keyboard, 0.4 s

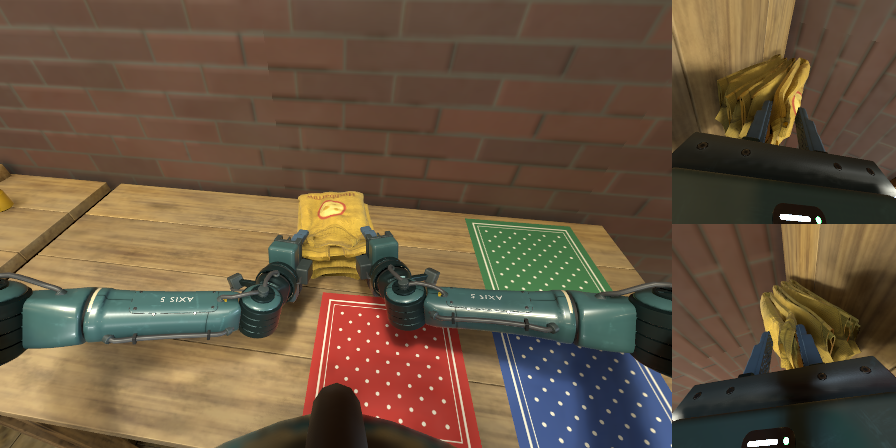R 65 457 456, -20 28 94, 7 96 -27, 34. L -70 454 442, 21 28 94, 5 -96 28, 34. Base. Head 0 42. Camera 1361, 0 67 74, 100 0 0

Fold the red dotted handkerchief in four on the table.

R> d21 s3 L> a22 s3
